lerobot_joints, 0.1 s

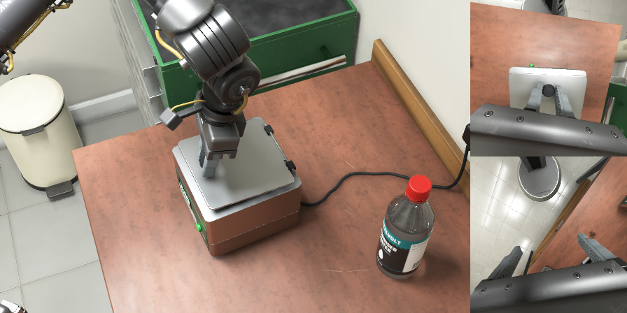R joints 152 -5 -119 106 -36 50 -150, 385 31 355, 0 0 -100, 0 100 0, 110. L joints -33 120 16 107 -67 32 161, 379 509 168, -18 -17 -97, -63 78 -2, 24. Torso joints 802. Camera 748 -46 1064, -29 52 -80, 90 43 -5
{"right_j1.pos": 151.9, "right_j2.pos": -5.2, "right_j3.pos": -118.6, "right_j4.pos": 105.6, "right_j5.pos": -35.8, "right_j6.pos": 50.0, "right_j7.pos": -150.0, "right_grip.pos": 100, "left_j1.pos": -33.2, "left_j2.pos": 119.9, "left_j3.pos": 15.7, "left_j4.pos": 106.6, "left_j5.pos": -66.8, "left_j6.pos": 31.8, "left_j7.pos": 160.8, "left_grip.pos": 21, "t1.pos": 802.2}

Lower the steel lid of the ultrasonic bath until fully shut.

{"right_j1.pos": 151.9, "right_j2.pos": -5.0, "right_j3.pos": -118.7, "right_j4.pos": 105.6, "right_j5.pos": -35.8, "right_j6.pos": 50.1, "right_j7.pos": -150.2, "right_grip.pos": 100, "left_j1.pos": -36.1, "left_j2.pos": 119.8, "left_j3.pos": 17.6, "left_j4.pos": 106.4, "left_j5.pos": -66.9, "left_j6.pos": 31.1, "left_j7.pos": 161.4, "left_grip.pos": 16, "t1.pos": 801.0}
